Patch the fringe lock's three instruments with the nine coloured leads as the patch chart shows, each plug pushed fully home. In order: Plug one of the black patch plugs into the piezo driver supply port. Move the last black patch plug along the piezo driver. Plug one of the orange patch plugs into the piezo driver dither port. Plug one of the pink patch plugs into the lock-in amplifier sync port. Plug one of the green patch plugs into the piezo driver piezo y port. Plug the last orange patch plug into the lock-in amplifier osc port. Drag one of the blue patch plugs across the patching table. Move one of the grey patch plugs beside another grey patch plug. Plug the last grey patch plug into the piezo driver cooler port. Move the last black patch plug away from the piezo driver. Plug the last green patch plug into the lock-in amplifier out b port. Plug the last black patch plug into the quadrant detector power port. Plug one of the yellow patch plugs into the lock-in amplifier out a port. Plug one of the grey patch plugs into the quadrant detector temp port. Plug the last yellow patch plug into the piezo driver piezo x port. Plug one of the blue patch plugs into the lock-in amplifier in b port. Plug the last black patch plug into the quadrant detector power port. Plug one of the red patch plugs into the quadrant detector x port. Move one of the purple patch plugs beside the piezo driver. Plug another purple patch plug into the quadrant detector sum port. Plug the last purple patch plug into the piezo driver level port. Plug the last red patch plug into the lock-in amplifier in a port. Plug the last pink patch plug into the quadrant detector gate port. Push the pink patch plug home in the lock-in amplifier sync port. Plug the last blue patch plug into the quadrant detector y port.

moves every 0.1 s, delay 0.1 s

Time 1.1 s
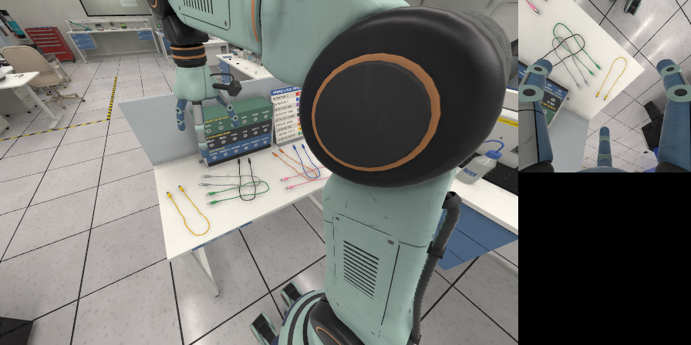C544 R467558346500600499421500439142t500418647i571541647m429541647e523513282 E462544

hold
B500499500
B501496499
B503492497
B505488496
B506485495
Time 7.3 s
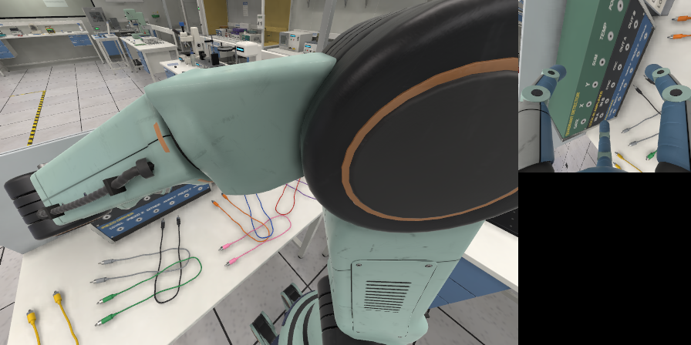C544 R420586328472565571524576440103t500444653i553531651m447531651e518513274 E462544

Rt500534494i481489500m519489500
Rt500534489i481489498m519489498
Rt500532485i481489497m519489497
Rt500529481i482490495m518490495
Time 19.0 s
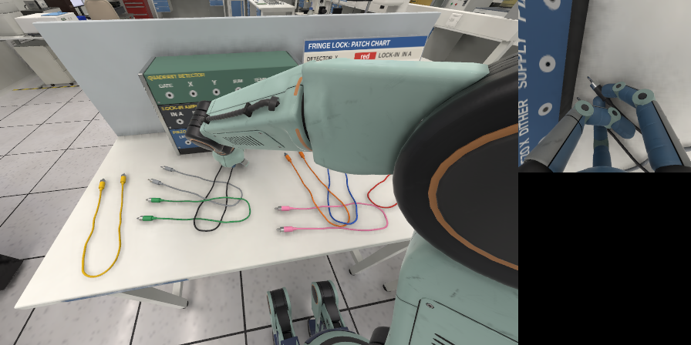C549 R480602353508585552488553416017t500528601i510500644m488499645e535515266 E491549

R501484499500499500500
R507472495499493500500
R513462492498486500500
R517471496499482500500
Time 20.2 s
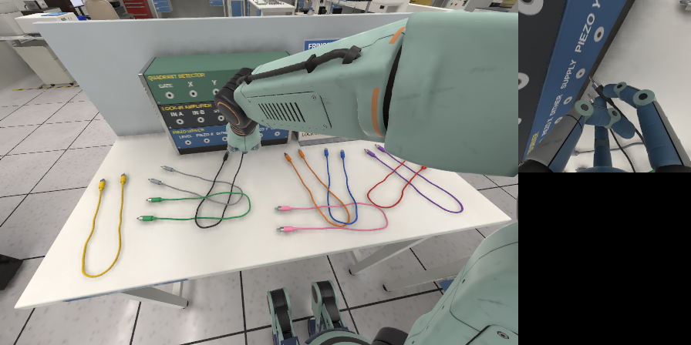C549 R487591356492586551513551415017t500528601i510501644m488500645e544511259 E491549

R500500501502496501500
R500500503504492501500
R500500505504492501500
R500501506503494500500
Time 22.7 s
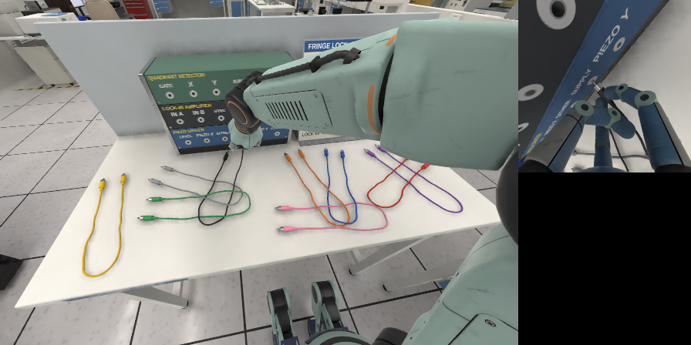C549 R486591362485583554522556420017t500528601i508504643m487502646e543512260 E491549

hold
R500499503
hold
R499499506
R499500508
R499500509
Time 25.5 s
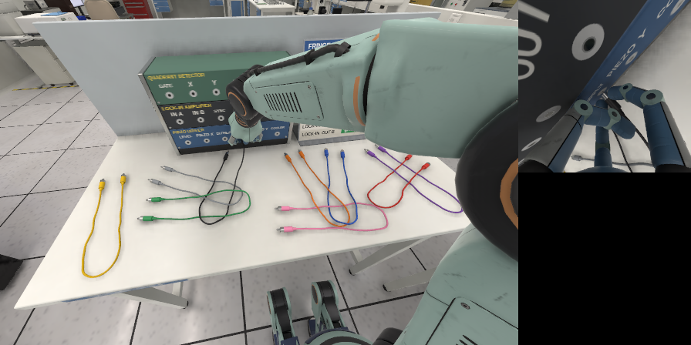C549 R486590367485583554522556420026t500528602i514509642m482505643e542513263 E491549

Ri501501503m501503502
Rt500500499i497498503m504502503
Rt500500498
Ri498498502m504500501
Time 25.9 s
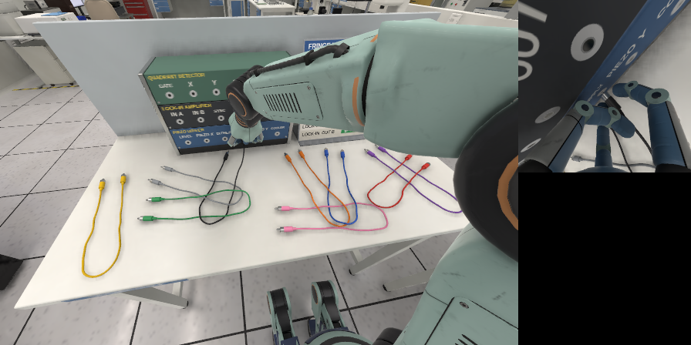C549 R486590367485582554522557421029t500528602i516510644m482508645e542513263 E491549

Ri500499502m502500501
hold
Rt500500501m502500501
R500500499500501500500
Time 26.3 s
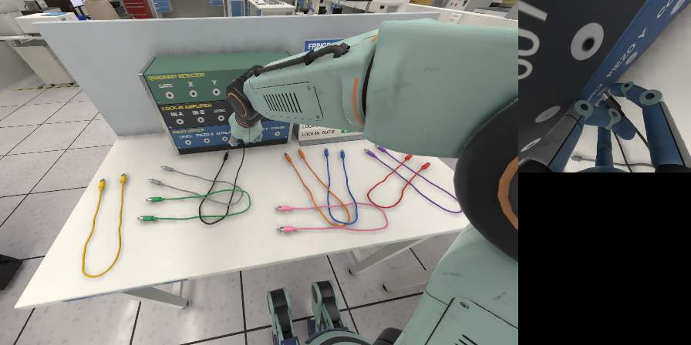C549 R486590367485582554522557421026t500528600i515509646m484509647e542513263 E491549

R501500492500504500500t500500502m502500500
R501501485500506500500m502500499
R501500482500507500500m502500498
R501500483500507500500m501500499
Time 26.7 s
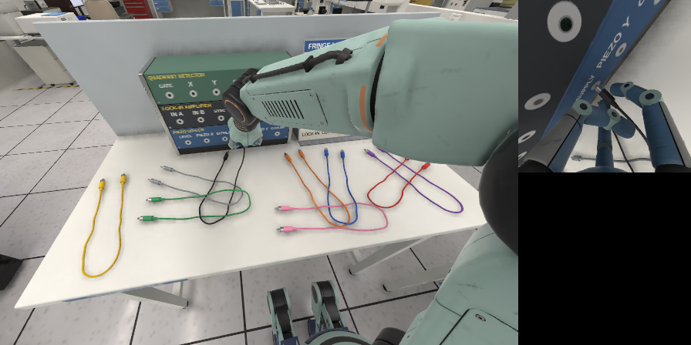C549 R486590361490582556515557419025t500528602i515509646m486508646e543512260 E491549

R500501490500505500500m499500500
hold
R500500500
hold
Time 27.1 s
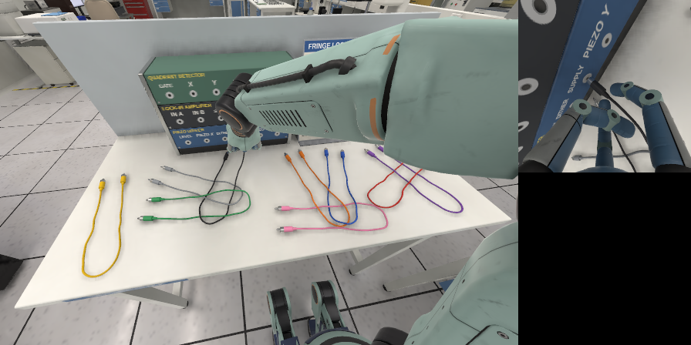C549 R487590359492582556512557419025t500528602i515509646m485508646e544511259 E491549

hold
hold
hold
Ri488493496m512493496
hold
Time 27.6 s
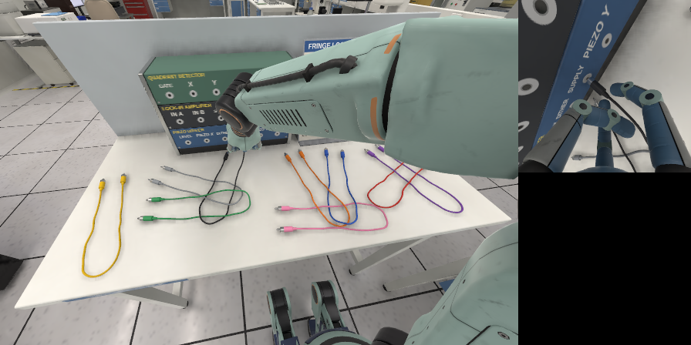C549 R487590359492582556512557419023t500528602i513508646m487508646e544511259 E491549

Ri488493495m512493495
Ri487493494m513493494
hold
Rm513495494
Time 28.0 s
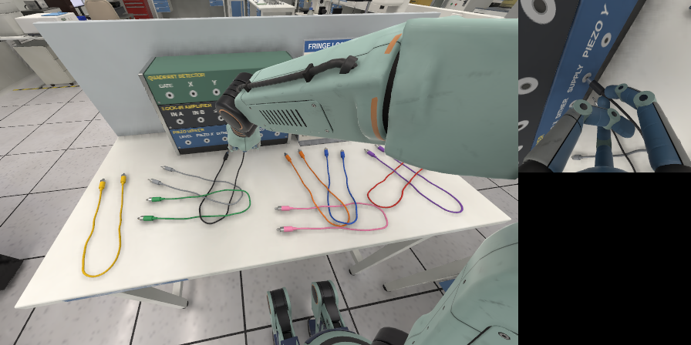C549 R487590359492582556512557418015t500528602i509503645m492503645e544511259 E491549

hold
Rt500500498i487496493
hold
hold
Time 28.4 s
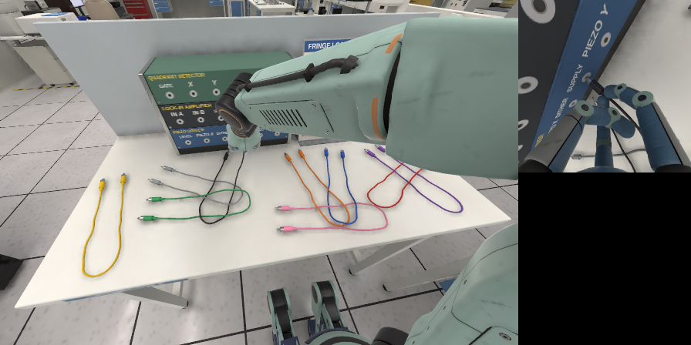C549 R487590358492582556512557418015t500528601i509503645m492503645e544511259 E491549

hold
R499500503
R499500506
R499500509
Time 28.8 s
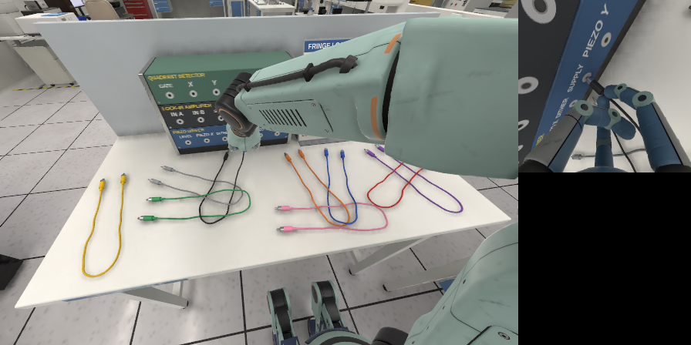C549 R487590359492583556512556418015t500528600i508504646m492504646e543512259 E491549

R498500510
R498500511
R499501510
R499501511
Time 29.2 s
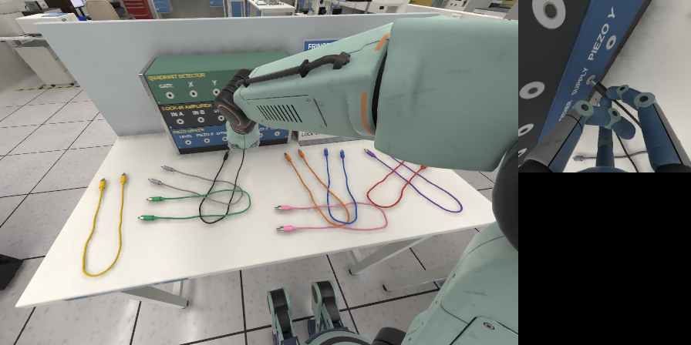C549 R486590361492583556512556418018t500528600i508508646m492508646e542512261 E491549

R499502510t500500499
R499502508
R500503504
R500503500t500500501
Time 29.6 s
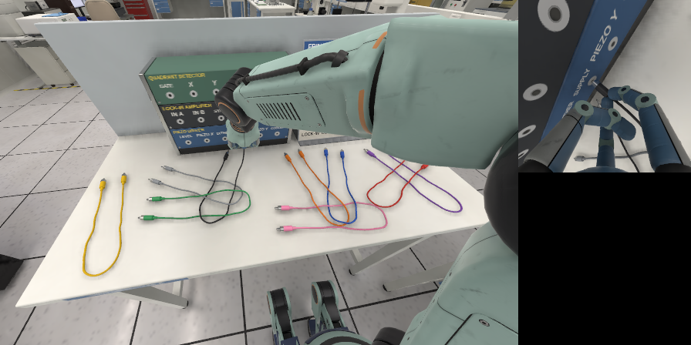C549 R486589361492583555512556418018t500528599i508509646m492508646e542512261 E491549

R500502500
hold
R500501503
hold
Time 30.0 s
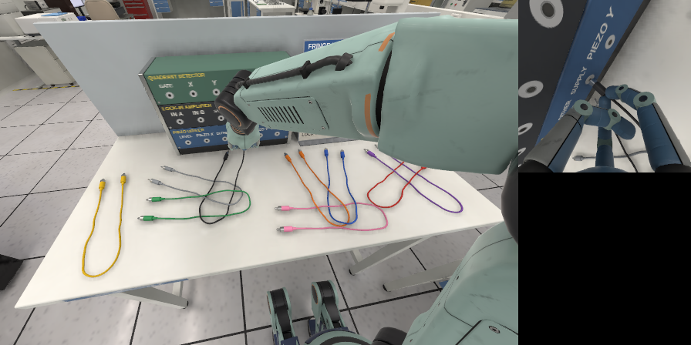C549 R486590360492583556512556418015t500528601i508505646m492505646e543512260 E491549

hold
hold
R500500504
R500499505
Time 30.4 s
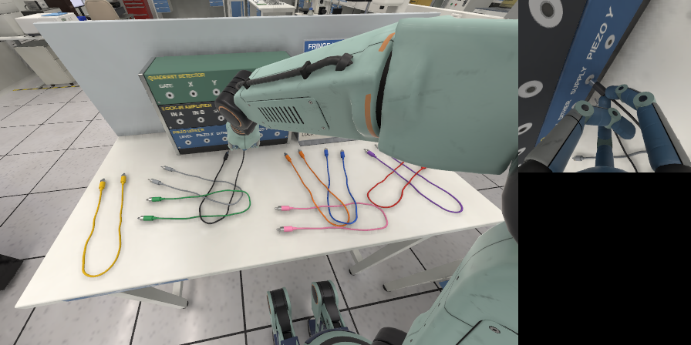C549 R486590360492583556512556418015t500528601i508505646m492505646e543512260 E491549

R499500507
R499501509
R499501511
R498501512
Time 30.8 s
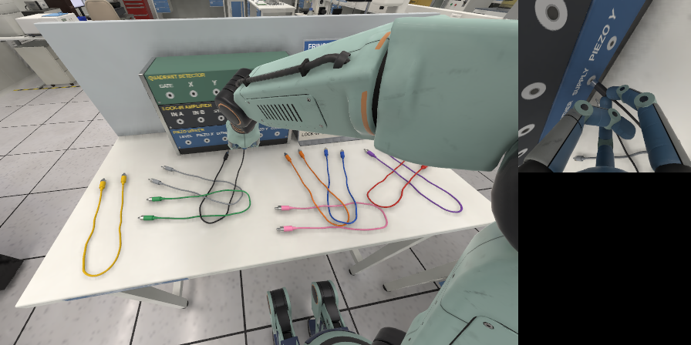C549 R486589362492583556512556418017t500528601i508507646m492507646e542512261 E491549

R498502511
R499502510t500500502
R499502510
R499502508t500500499
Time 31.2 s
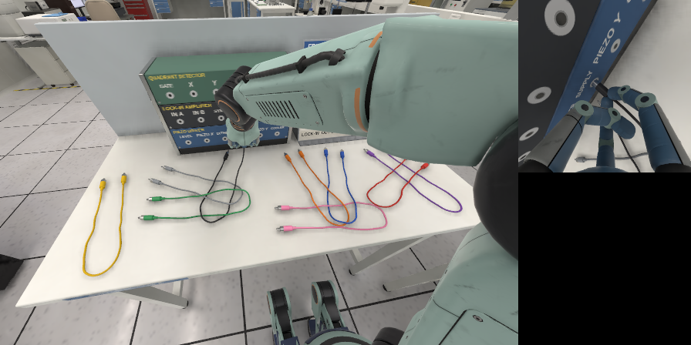C549 R486589363492583555512556418019t500528602i508509646m492509646e542513262 E491549

R499503504
R500503500
hold
hold
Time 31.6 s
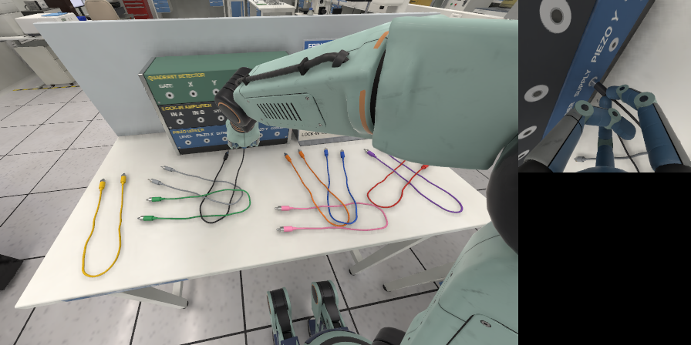C549 R486589361492583556512556418016t500528600i508506646m492505646e542512261 E491549

R500501503
hold
hold
hold
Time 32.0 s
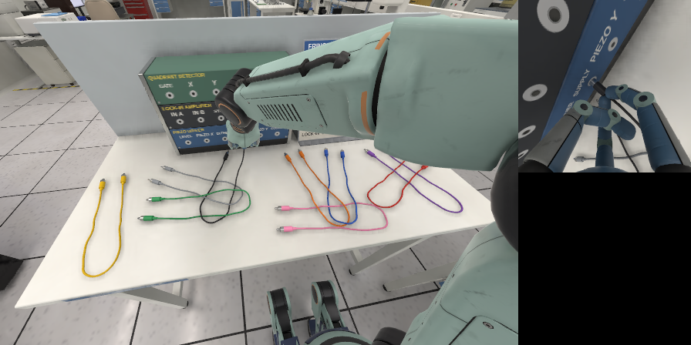C549 R486589361492583556512556418015t500528600i508505646m492505646e543512261 E491549

Rt500500502i504502499m496502499
Rt500499500i508505499m492505499
Rt500500499
Ri508504499m492504499
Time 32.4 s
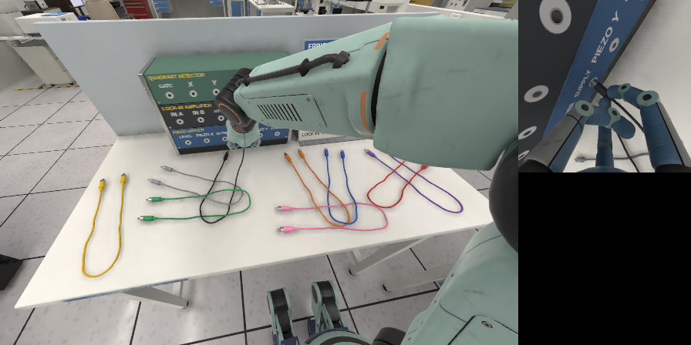C549 R486589362492582556512557418023t500527600i514508645m487508645e542512261 E491549

Ri504502501m496502501
Rt500500501i500500502m499500502
Ri498499502m501499502
Rt500500502
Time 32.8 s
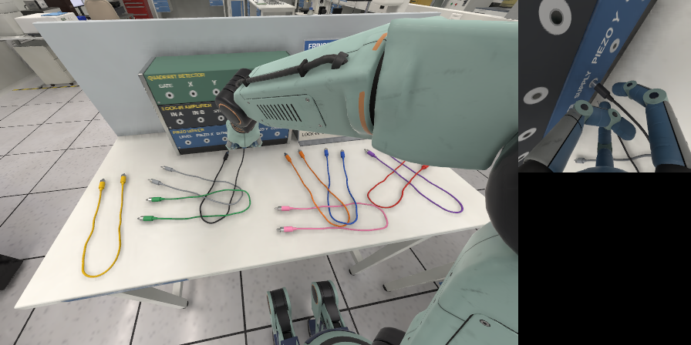C549 R486590362492582556512557419028t500528600i517510646m483510646e542512261 E491549

Rm502499500
Rt500501501
hold
Rt500500501
R500498499
R501490493
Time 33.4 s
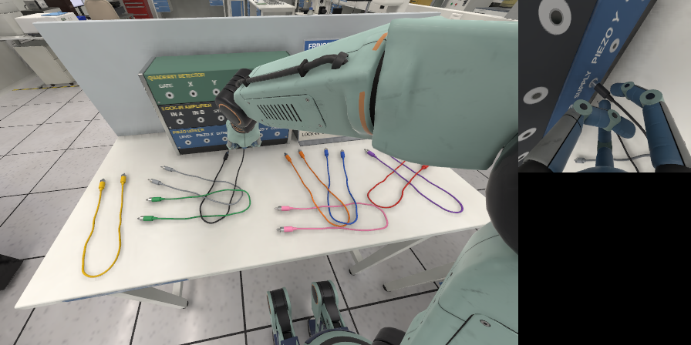C549 R486589362492582556512557419026t500528602i515509646m485509646e543512260 E491549

R501481485
R497479474500503499500
R492485468500507498500
R480500476503511496500
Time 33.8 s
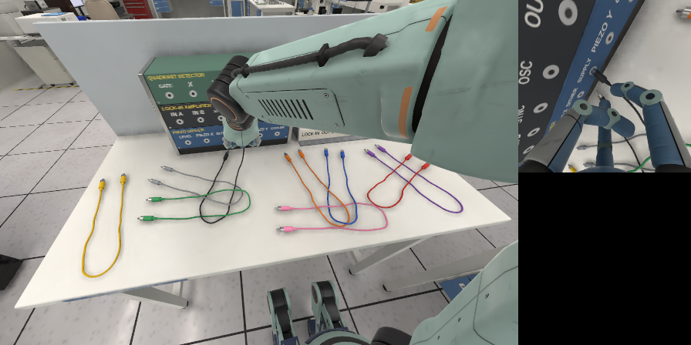C549 R485582352496582557509557418026t500528603i515509646m485509646e546510255 E491549

R469515487506515496500
R463523495511516498500
R465523496515514500500
R472518496515509502500
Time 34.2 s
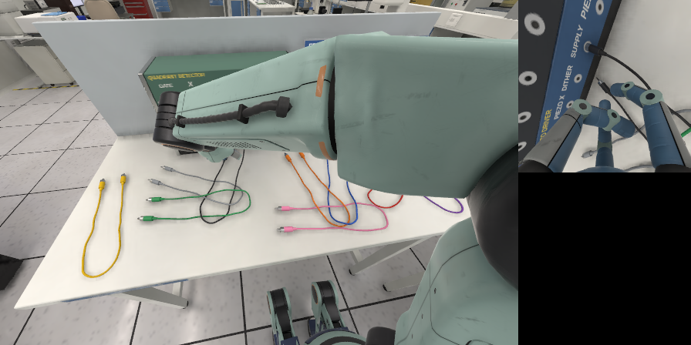C549 R472589348512572568494569428026t500528603i515509646m485509646e534514262 E491549

R479514497512506503500
R489508499507503502500
R497503500
hold
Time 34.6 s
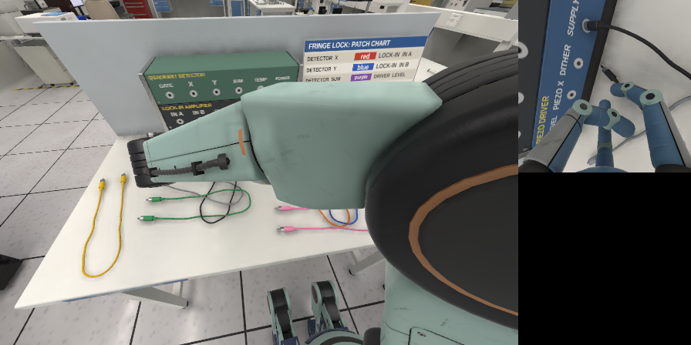C549 R466593347514564575489576437026t500528603i515509646m485509646e528516264 E491549

hold
R503505508500500501500
R507511516
R509515520500501500500
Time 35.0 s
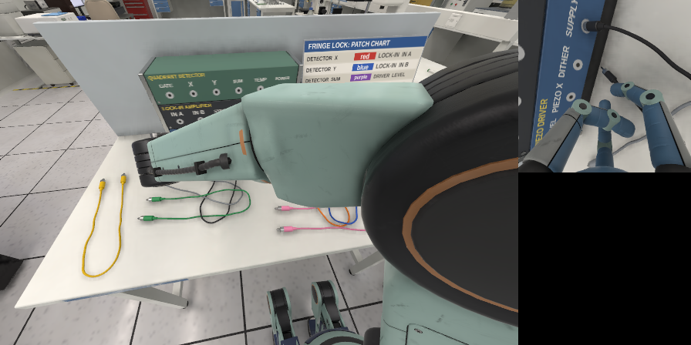C549 R467595351514565575488576437026t500528603i515509646m485509646e527517265 E491549

R508517519
R505517513
R503516506
R500509502
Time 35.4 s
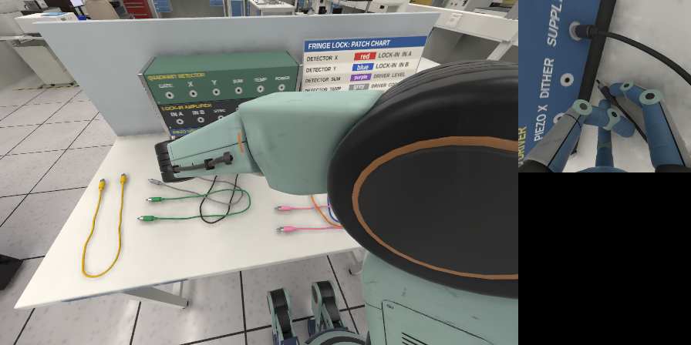C549 R470601357514564575487577437023t500528603i514505645m486505645e525519269 E491549

R500507501i501506503m499505503
Ri501511504m498511504
Ri500515505m498515505
R500504502498500500500i502518505m496519505
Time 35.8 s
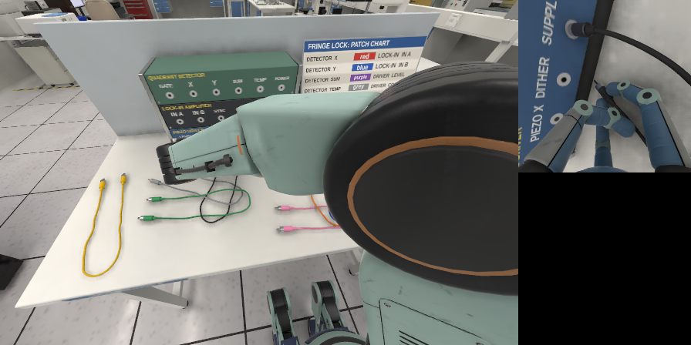C549 R470601357514564575487577437022t500528603i514504646m486504646e525519269 E491549

R500501503493502500500t500500499i505520505m494521505
R500498504487503500500i507522504m493522504
R499498503483502502500
R499502501481500504500
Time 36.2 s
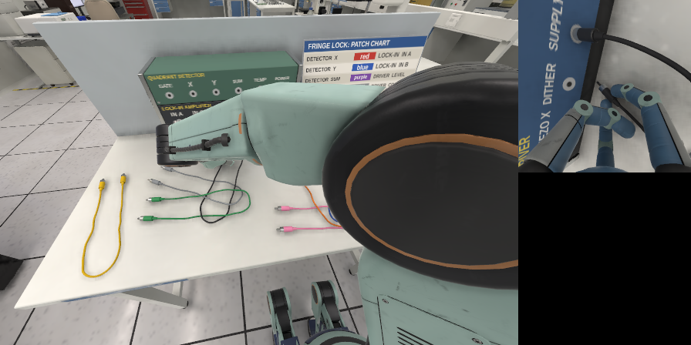C549 R470599358515578561484563424031t500528602i515515648m485515648e525520270 E491549

R499508501485499504500
R498514500490498504500
R498514500494499502500
R498513500t500500501i499494499m500493499
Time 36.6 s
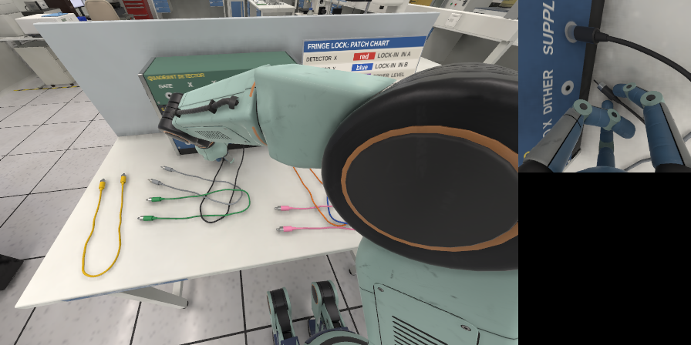C549 R469600358510585552482553417029t500528602i516513647m485513648e526520272 E491549

Ri499491498m500490498
Ri498489497m499488497
Rm497493498
Ri500504502m495502502
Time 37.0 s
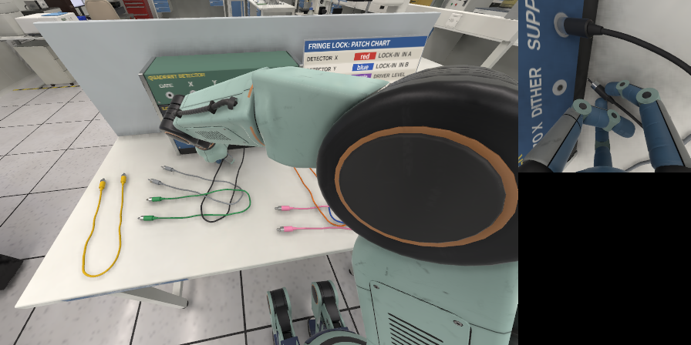C549 R469602357510585551482552417021t500528603i513499643m485499643e525521272 E491549

Ri502513504m495512504
hold
Ri503511504m500512504
R500500499t500500498i506517505m501517504
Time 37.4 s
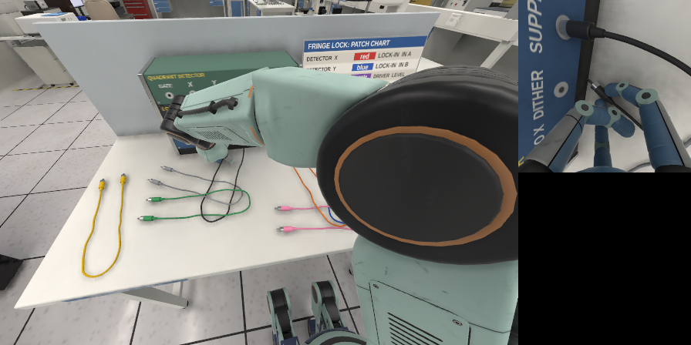C549 R469602358510585552482553417021t500528603i512503644m485503645e525521272 E491549

R500494499t500500497i509522505m500517504
R499494501i510523505m499518504
R497498504t500500499i511519504m497514503
R497504504i509509503m495504502
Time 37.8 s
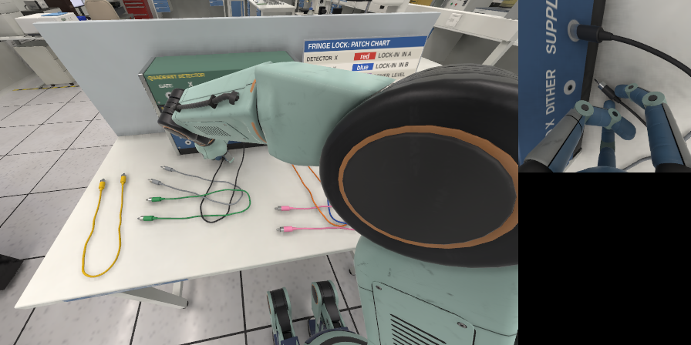C549 R469599359510585551482552417035t500528600i517518648m487519648e525521272 E491549

R498510502
R499514501t500500502m497485498
R499515502m498484496
R499514503t500500502m499484495
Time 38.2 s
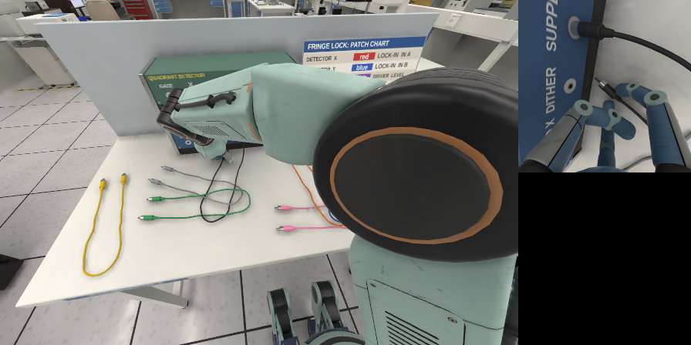C549 R468600359511585551482552416029t500528601i518513646m485508647e525521273 E491549

Rm500494498
Rm500503501
Rm500507503
hold
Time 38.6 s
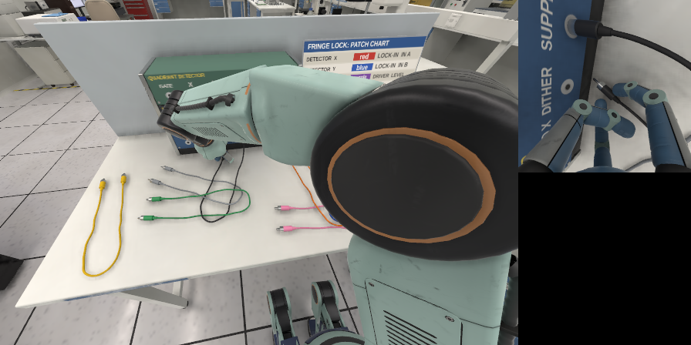C549 R468600359511585551483552416027t500528602i517512646m485505645e525521273 E491549

hold
R499501502500500500500m500502500
Rm500501500
Ri507510504
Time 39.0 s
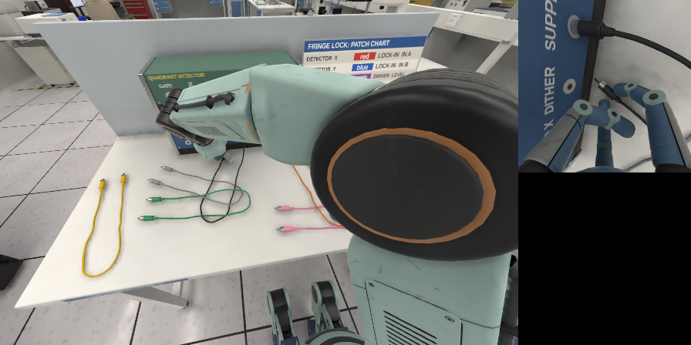C549 R468599359511585551483552416030t500528602i518515647m485508646e525521272 E491549

Ri506508503
hold
R500507500i506508503
R501513500
R501516501
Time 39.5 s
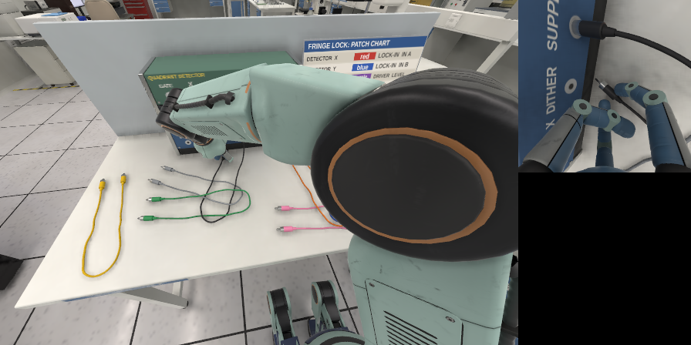C549 R468600359511585551483552417029t500528602i517513647m485508646e525521273 E491549

R500515503
Rm500502501
Rm499504502
Rm498507503
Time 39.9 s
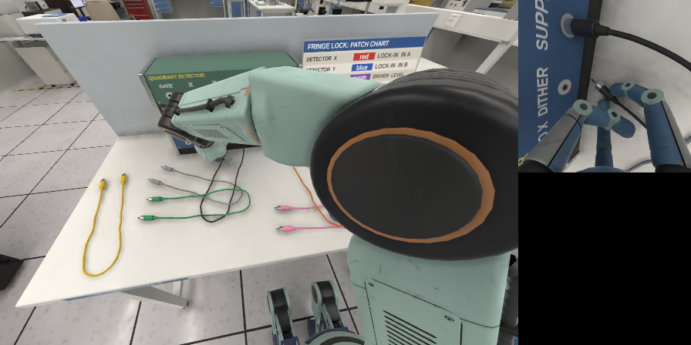C549 R468601359511585551482552417025t500528602i516508645m486506645e524521273 E491549

Ri489495498m514495495
Ri486493494m516494492
hold
Ri490500497m511501495
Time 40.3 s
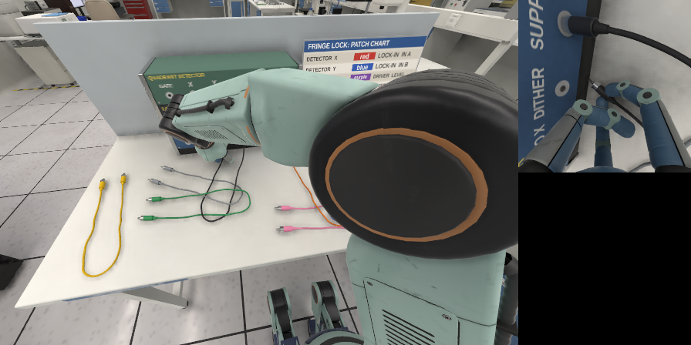C549 R469603359511585551482552416018t500528602i513500642m490500643e524522273 E491549

Rm510503497
R500505502i490501498
Rt500500498i490500498
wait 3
R500504500
